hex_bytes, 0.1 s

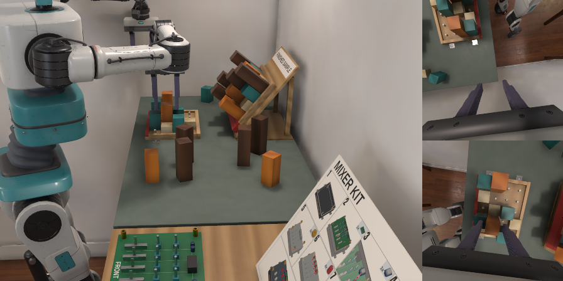R -149 579 1549, 0 100 0, 100 0 6, 58. L -265 508 1867, 0 100 0, -100 0 -7, 58. Camera 675, 0 42 91, 100 -1 0

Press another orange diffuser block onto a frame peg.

7A38507778008017C88C18008008008008008008C1
